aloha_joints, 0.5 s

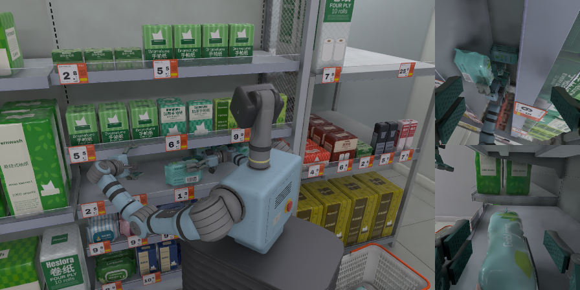R joints 37 36 44 -64 78 87, 552 -316 785, 61 79 -6, 79 -61 2, 86. L joints 57 -3 64 67 -85 45, 575 -29 913, 24 -94 -26, 25 -20 95, 100. Torso joints 140. Camera -343 766 1519, 50 -76 -41, -83 -56 1
[0.997, -0.060, 1.115, 1.163, -1.476, 0.790, 0.83, 0.637, 0.634, 0.769, -1.122, 1.356, 1.512, 0.72, 0.140]

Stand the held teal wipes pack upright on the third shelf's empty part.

[0.997, -0.061, 1.117, 1.162, -1.476, 0.791, 0.83, 0.564, 0.783, 0.934, -1.013, 1.363, 1.656, 0.77, 0.140]
